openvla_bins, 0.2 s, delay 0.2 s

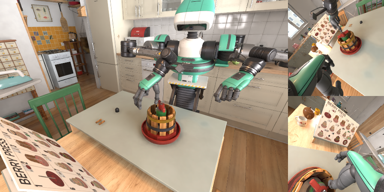R 21 33 610, 2 89 45, -91 20 -36, 69, tips 14 10 125, 24 93 125, 6 93 125, -10 40 66, -22 39 60. L 350 25 585, 2 89 45, 94 -17 29, 31, tips 16 -16 107, 16 -79 108, 6 -44 74, -10 -40 66, -22 -39 60. Base. Camera 595, -3 -89 -45

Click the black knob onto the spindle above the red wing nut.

102 130 160 128 144 136 206 128 128 128 128 128 128 128 128 128 128 128 128 128 128 128 128 128 128 128 128 128 82 128 128 128 128 128 128 128 128 128 128 128 128 128 128 128 128 128 128
